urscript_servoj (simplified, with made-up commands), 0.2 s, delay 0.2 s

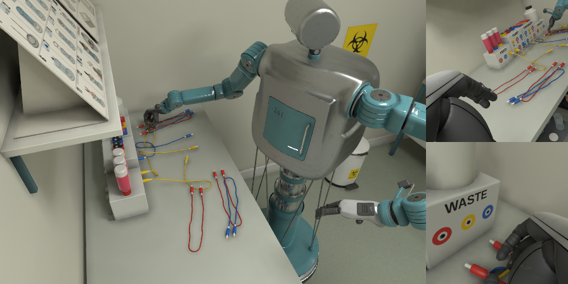R joints -16 34 32 90 11 -51 88, 340 -664 48, 52 0 -85, -5 -100 -3, 12, tips 17 28 106, 18 66 107, 6 44 74. L joints 85 103 -95 122 133 -53 -48, 292 327 250, -18 -34 -92, -64 75 -15, 96, tips 15 12 123, 21 -106 124, 4 -106 125. Torso joints 373. Base. Camera 920 491 978, -51 -58 -64, -75 66 0
right: servoj([-0.2749, 0.5955, 0.5526, 1.5701, 0.1885, -0.8959, 1.5414])
right: rq_move(224)
right: set_thumb([0.017, 0.028, 0.106])
right: set_index([0.018, 0.066, 0.107])
right: set_middle([0.006, 0.044, 0.074])
left: servoj([1.4889, 1.8059, -1.6639, 2.1253, 2.3272, -0.9293, -0.8317])
left: rq_move(0)
left: set_thumb([0.015, 0.012, 0.123])
left: set_index([0.021, -0.106, 0.124])
left: set_middle([0.004, -0.106, 0.125])
set_torso([0.373])
set_base([0.000, 0.000, 0.0000])

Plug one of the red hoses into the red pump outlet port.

right: servoj([-0.2677, 0.6174, 0.5267, 1.4187, 0.2252, -0.7173, 1.4689])
right: set_index([0.017, 0.067, 0.108])
left: servoj([1.4891, 1.8060, -1.6635, 2.1256, 2.3264, -0.9295, -0.8309])
